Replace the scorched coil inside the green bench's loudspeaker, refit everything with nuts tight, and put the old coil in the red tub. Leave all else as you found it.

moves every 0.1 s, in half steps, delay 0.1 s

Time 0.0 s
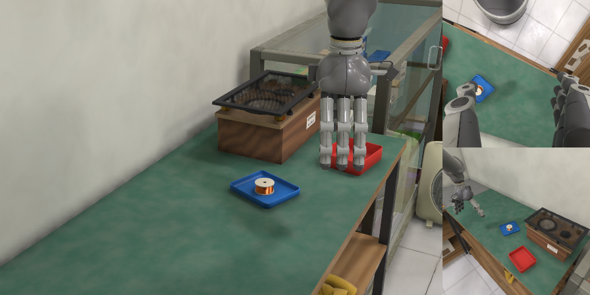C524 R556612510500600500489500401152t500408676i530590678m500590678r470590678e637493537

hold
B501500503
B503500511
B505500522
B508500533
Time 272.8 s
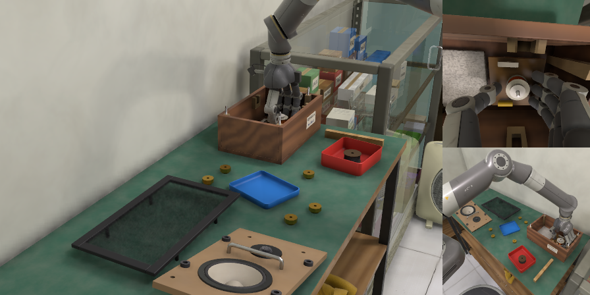C524 R544657658503600504550495586060t500458676i530539678m500541678r470540678e572535577

Rm500499500
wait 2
R500474500t500508500i500492500m500492500r500492500e499486489
R500446500t500512500i500488500m500488500r500488500e501470486
R499432498t500512500i500488500m500488500e506462486
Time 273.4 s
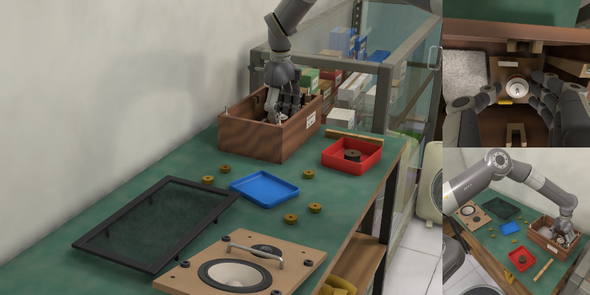C524 R544653658503600505550495586053t500460676i530537678m500537678r470537678e572534576

R502436499t500508498i500496499m500496499r500496499
R500436500t500502500i500498500m500498500r500498500
R501436497t500508498i500496499m500496499r500496499
R502428483500492500500t500518494i500490498m500490498r500490498
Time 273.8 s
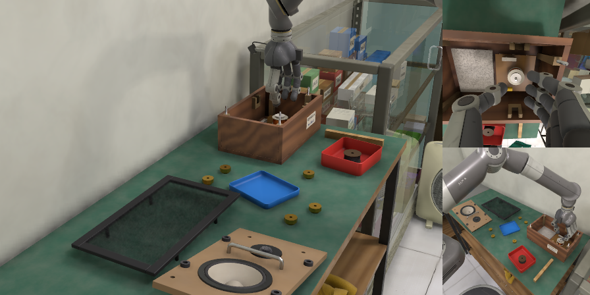C524 R544639658503600505550495586036t500470675i530529677m500529677r470529677e573525573

R503426464500484500500t500503500i500499500m500499500r500499500
R504436436497478499500t500509497i500495499m500495499r500495499
R505456413497476499500t500490504i500504502m500504502r500504502
R505476400499478498500
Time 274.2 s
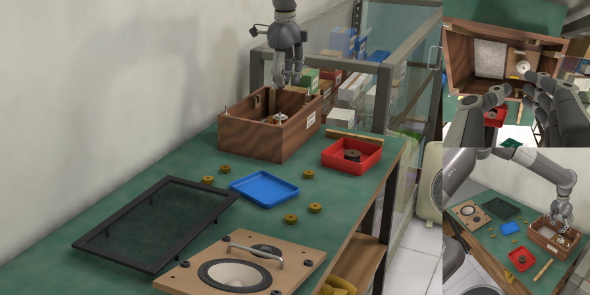C524 R545624647502600505539495592021t500479673i530524677m500524677r470524677e577512565

R507490394499480498500t500491503
R507498394499480498500
R507504396497480499500r500501500
R507508396497482499500
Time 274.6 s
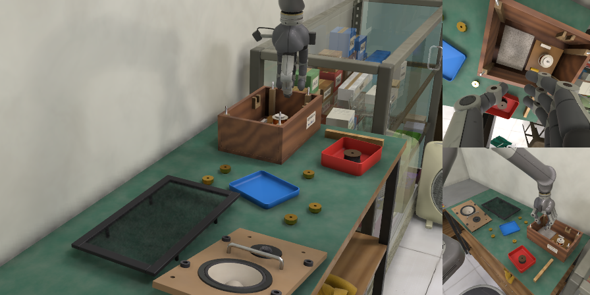C524 R546622624501600505523495597033t500471676i530527678m500527678r470527678e582498550

R507512394499484498500
R507514394499484498500
R507514396497482499500e519474447
R508512398497482499500e522476447
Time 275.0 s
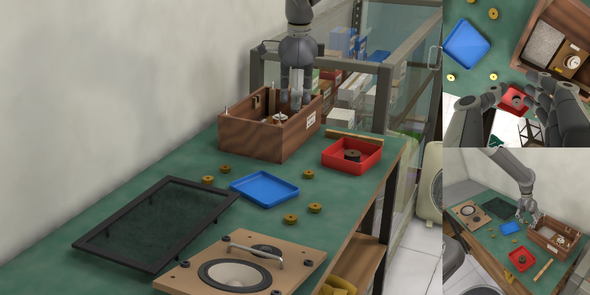C524 R548625601501600505511495599033t500471676i530527678m500527678r470527678e587490538

R507512396500484500500
R507516394500484500500
R507518396497482499500
R507522399497482499500
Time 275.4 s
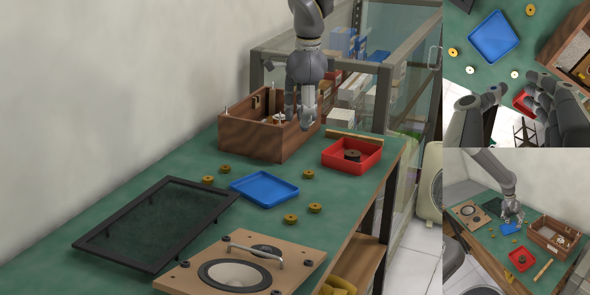C524 R550628578500600505497495600033t500471676i530527678m500527678r470527678e592485527

R507526399499482498500
R508532400500480500500
R507540403498480501500
R507552412497480499500
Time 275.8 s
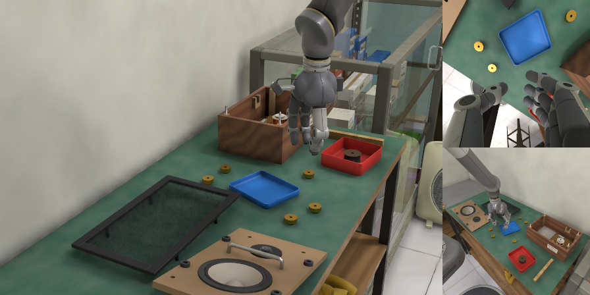C524 R551635556499600504483495598033t500471676i530527678m500527678r470527678e595484519

R506562422497478499500
R505568438498480501500
R503568460498484501500
R502556478498488501500
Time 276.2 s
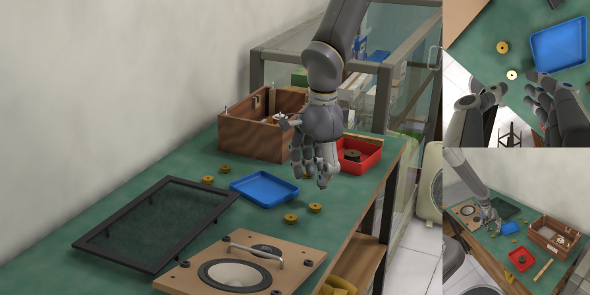C524 R553649540499600504468496595033t500471676i530527678m500527678r470527678e588489515

R498540492498492501500
R499520498
hold
hold
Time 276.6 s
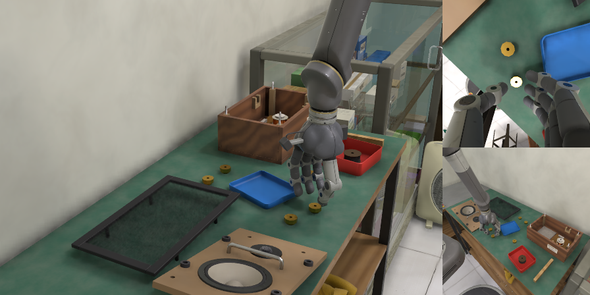C524 R552656538499600503463497593033t500471676i530527678m500527678r470527678e582494518

R500498500500500500500
hold
hold
hold
R501522502501522502500
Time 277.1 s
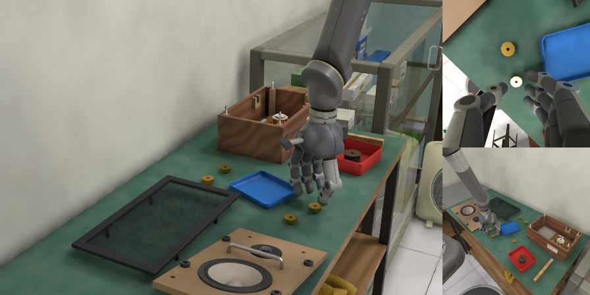C524 R552656538499600503463497593033t500471676i530527678m500527678r470527678e582494518

R501542502501540502500
R499542503500530500500
R500528500500512500500
R500512500
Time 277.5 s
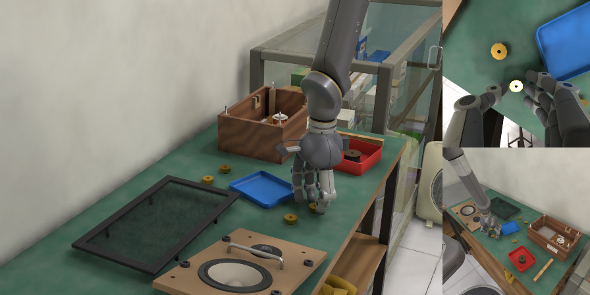C524 R552663539499600503482496598033t500471676i530527678m500527678r470527678e577499519

R502504499
hold
hold
Rt500507501i500495500m500495500r500495500
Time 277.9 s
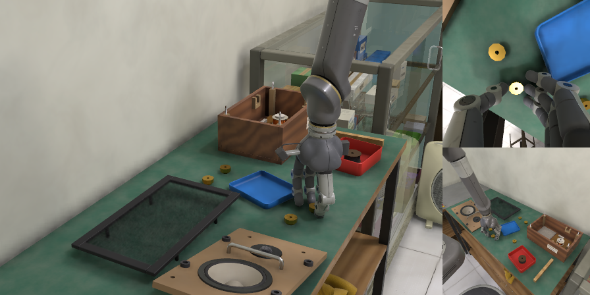C524 R552664538499600503483497598033t500471675i530527678m500527678r470527678e576500520

Rt500509501
Rt500504500i500494500m500495500r500495500
Rt500501500i500494500m500499500r500495500
Ri500495500r500495500
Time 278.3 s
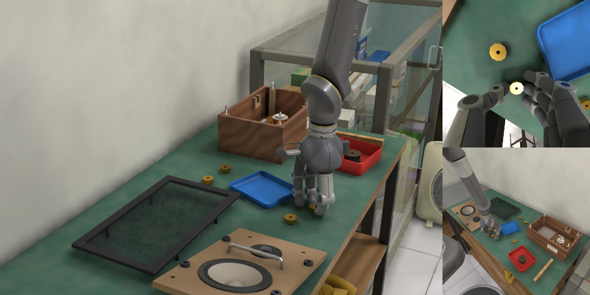C524 R553664538499600503483497598026t500475677i530522678m500524679r470523678e576500520

Rt500505499i500499500m500497499r500499500
Rt500508498i500500499m500496499r500499499
Rt500512496i500499498m500494498r500499498
R499494503r500498499
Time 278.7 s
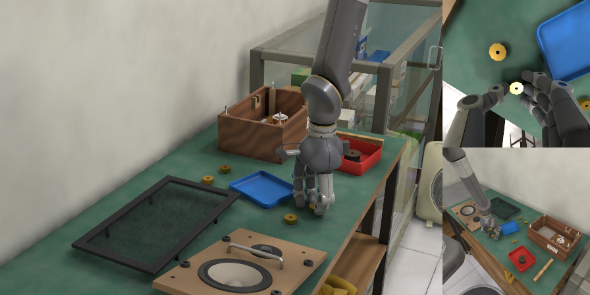C524 R553664538499600503483497598026t500475676i530519678m500524679r470520678e576500520

R499480503t500509497i500498499m500493498
R500470500t500507498m500490497
R500472500t500506498
R500482500
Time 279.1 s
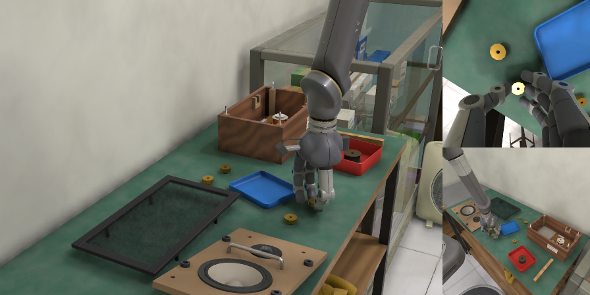C524 R552661539499600504483496598024t500479675i530517676m500526679r470518677e578498518

hold
hold
R502500499
hold
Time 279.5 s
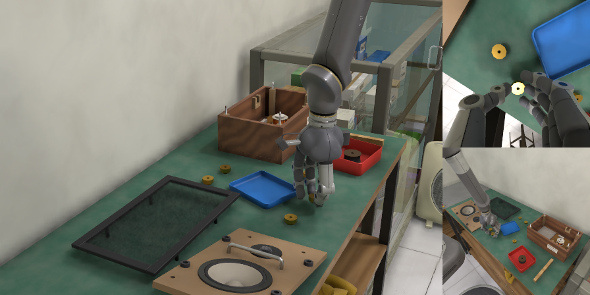C524 R552658539499600504483496598024t500479675i530517676m500526679r470518677e580496516

R500482509500490500500
R499452523500472500500
R497434545500456500500
R497434570500448500500
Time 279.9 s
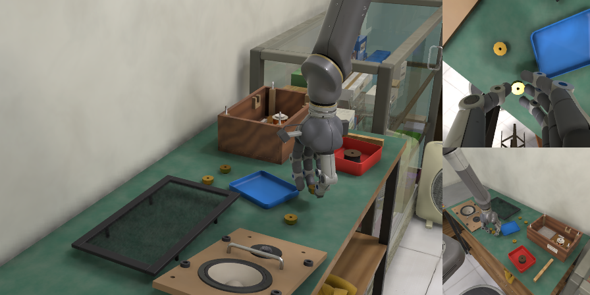C524 R552652542498600504469496595024t500479675i530517676m500526679r470518677e584493517

R495442587502446499500
R492452595502446499500
R494458599500448500500
R495462600500450500500
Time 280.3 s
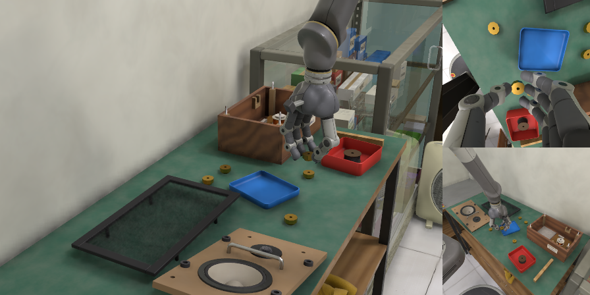C524 R551639561497600503433496574024t500479675i530517676m500526679r470518677e592485529

R493466601500450500500
R493468601500452500500
R494470603503454501500
R493472604503454501500t500505499m500489497
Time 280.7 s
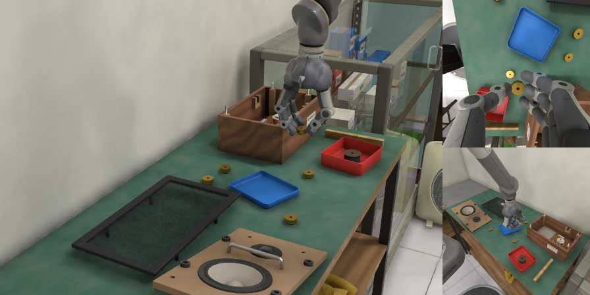C524 R550632583496600502411495545024t500479675i530517676m500526679r470518677e598483544

R492472602501452502500
R493472601500452500500
R494472603500454500500
R494474603501454502500
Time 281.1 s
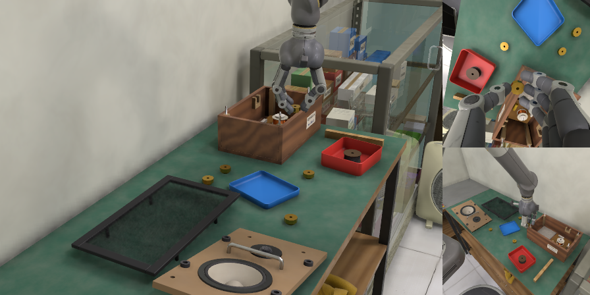C524 R548626606495600500401495510024t500478676i530517676m500525679r470518677e601485557

R494476603501452502500e506524558
R493478604501448502500e503530560
R493484606501446502500e504538566
R493490606501444502500e504546571
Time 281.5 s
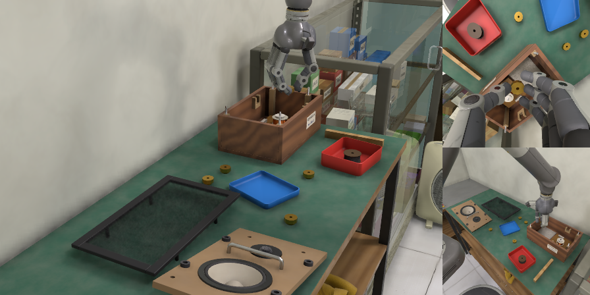C524 R547621629494600498404494472024t500478676i530517676m500525679r470518677e603490570

R493504606500438500500e501558574
R494518603500432500500e500570580
R495540587499432503500e499576573
R496558564499438503500
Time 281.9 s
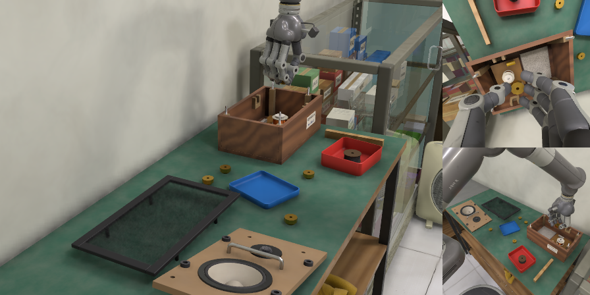C524 R546623652496600495428494431024t500478676i530517676m500525679r470518677e603503587

R496560539501450502500
R495548516504468503500
R499528503503482501500
R499510498
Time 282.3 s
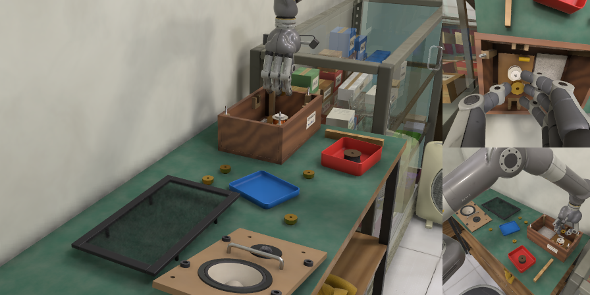C524 R545635659497600493454493411024t500478676i530517676m500525679r470518677e602517597

hold
hold
hold
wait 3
R500524500
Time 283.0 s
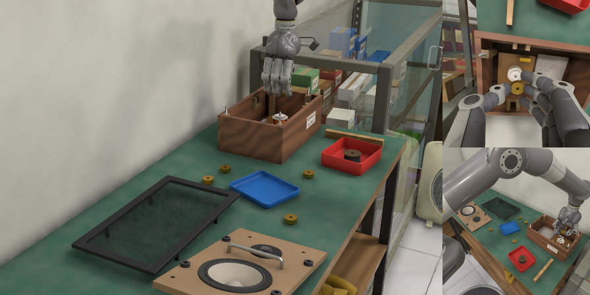C524 R545635659497600494456493411024t500478676i530517676m500525679r470518677e602517597

R500548500
R500556500498500501500
R500544500
R502530499
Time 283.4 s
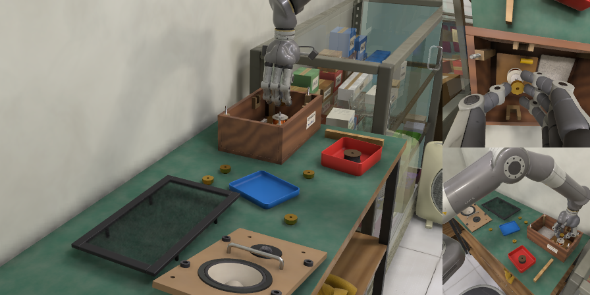C524 R545643659497600493456493411024t500478676i530517676m500525679r470518677e601522599

R502516499
R502508499
R500502500m500489496r500499500
hold
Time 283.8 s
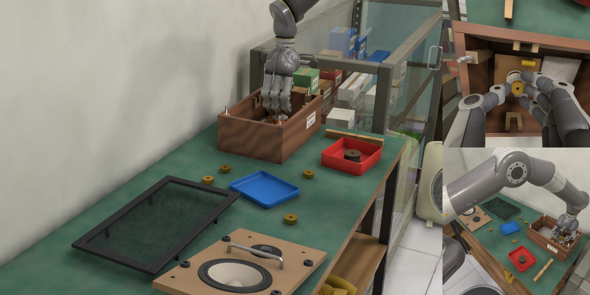C524 R545648659497600493456492411024t500478676i530517676m500525679r470518677e600525601

hold
R500504500
R500508500502502499500
R502508499502512499500
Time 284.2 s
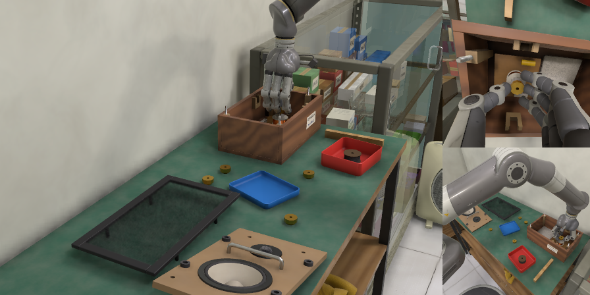C524 R545648659497600493456492411024t500478676i530517676m500525678r470517677e600525601

R502504499500530500500
R502500499500562500500
R504500498500590500500
R503500496500602500500
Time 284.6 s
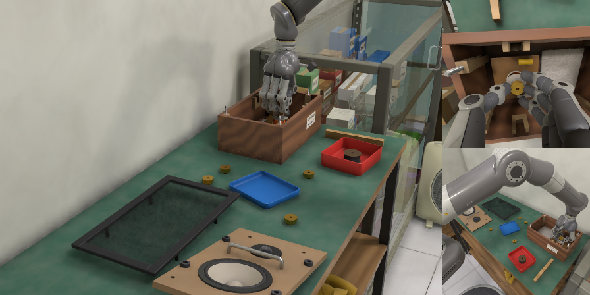C524 R545650659496600495434493425024t500478676i530517676m500525678r470517677e599524599

R503500496500604500500
R503500496500604500500
R500500496500604500500
R500500496500604500500
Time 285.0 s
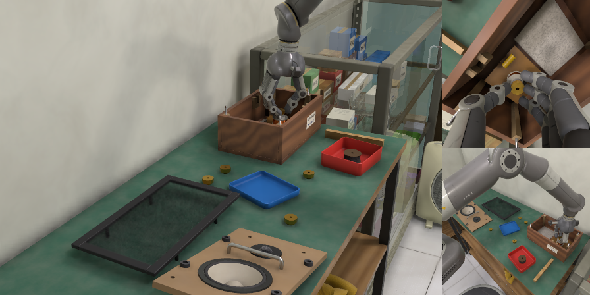C524 R545650658493600499400493493024t500478676i530517676m500525678r470517677e594521594

R500500496500604500500e457498458
R498500496500604500500
R498500496502602499500
R498500496502602499500
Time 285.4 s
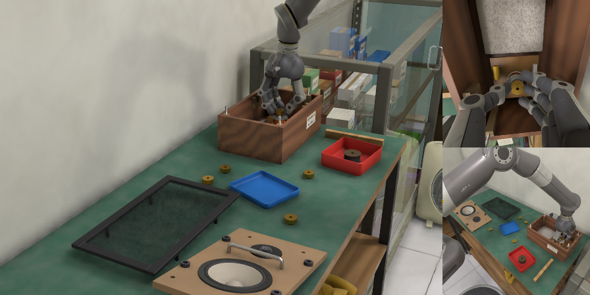C524 R545650658495600504426493566024t500478676i530517676m500525678r470517677e585521585

R496500497500604500500
R497500499500604500500
R497500499500604500500
R496500500500604500500
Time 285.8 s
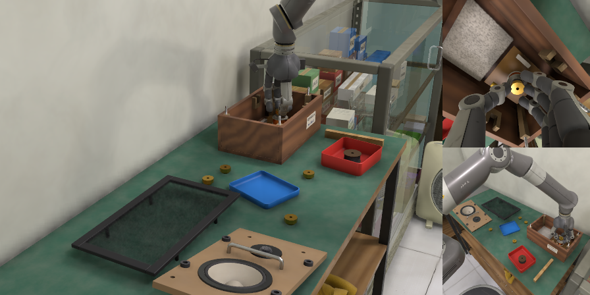C524 R545650657500600507495493600024t500478676i530517676m500525678r470517677e576525577

R496500500500604500500
R496500502502604499500
R496500502502604499500
R499500503500604500500
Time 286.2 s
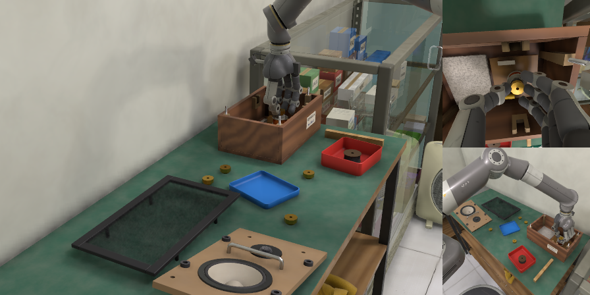C524 R544650658505600505568493573023t500478676i530517676m500525678r470517677e569533572

R499500503500602500500
R499500503500602500500
R499500503500604500500e489542497
R500500504500604500500
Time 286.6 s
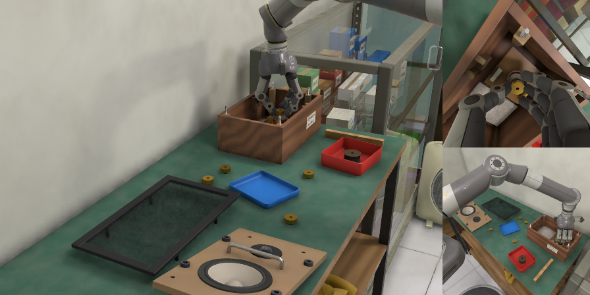C524 R544650658507600500600493504023t500478676i530517676m500525678r470517677e566542571

R502500504500602500500
R502500504500602500500
R502500504500596500500
R501500502500560500500
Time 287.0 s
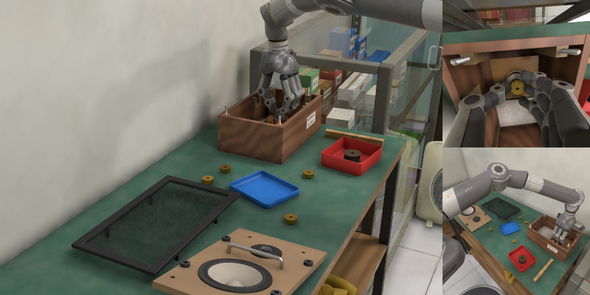C524 R544650659505600495573493432024t500478676i530517676m500525678r470517677e565550572

hold
R500500500500502500500
hold
R500500500500500500500t500504499m500491498
Rt500502499m500497499
R500498500500498500500t500499500i500501500m500501500r500501500
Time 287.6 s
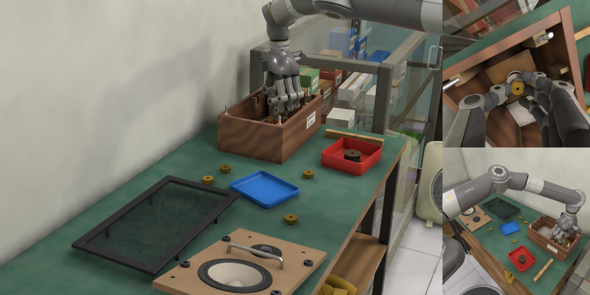C524 R544650659503600494552493415024t500478676i530517676m500525678r470517677e565551572

R501500497503486501500t500498500i500502500m500502500r500503500
R503502496503466501500t500496500i500504500m500503500r500504500
R503502496501434502500t500495500i500505500m500504500r500505500
R499502498500406500500t500494500i500507501r500507501
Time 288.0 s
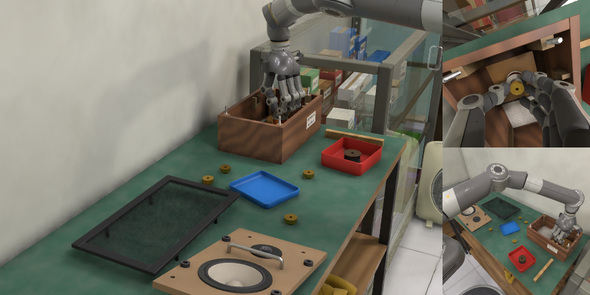C524 R544650659504600496567495426030t500475676i530519676m500528679r470520677e564550571

R499500498500394500500t500495500i500506502m500500499r500506501e504476500
R498498496500392500500t500497500i500505502m500498500r500505501
R500500496500390500500t500499500i500503501
R501498497500390500500i500502500m500498500
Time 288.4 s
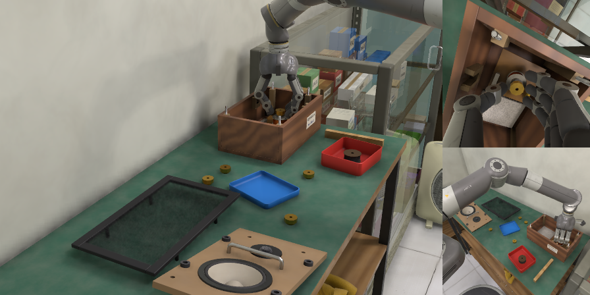C524 R544650658505600500600495498036t500470676i530526678m500529678r470526678e566544571

R502500499500392500500
R501500497500390500500
R504500498500392500500
R502498499500392500500
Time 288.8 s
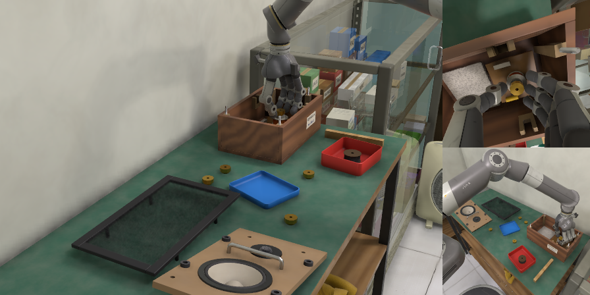C524 R544650658504600504568495573035t500470676i530527678m500528678r470527678e569535573

R502498499500390500500
R502498499500392500500
R504500500500392500500
R503500501500392500500e534476529
